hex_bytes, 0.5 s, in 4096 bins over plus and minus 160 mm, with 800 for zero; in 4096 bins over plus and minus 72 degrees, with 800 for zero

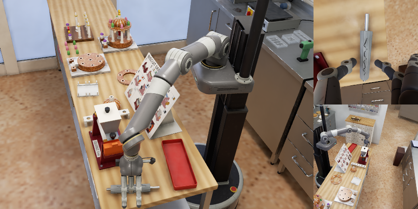R -48 1270 985, 0 100 0, 8 0 -100, 51, tips 0 -39 176, 30 122 159, 0 36 178, -30 124 157. Base. Camera 1333, 3 64 77, 100 -5 0

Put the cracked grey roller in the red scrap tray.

80E80097F8008007F1A9B800800800800800800800800800800800800800800800
